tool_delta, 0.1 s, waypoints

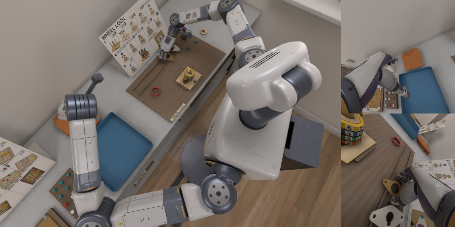R -51 1007 759, -7 100 4, -60 -1 -80, 59, tips 15 10 125, 21 84 125, 4 84 125, -13 85 122, -27 83 111. L -340 638 230, 0 100 0, 93 0 -37, 96, tips 15 12 123, 21 -106 124, 4 -106 125, -13 -107 122, -28 -104 102. Base. Camera 1880, -3 94 33, 100 3 0

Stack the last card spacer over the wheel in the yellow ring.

R500500509500500501501t500499500i500500500m500501500r500500500l499504499 L500500500 B500500500
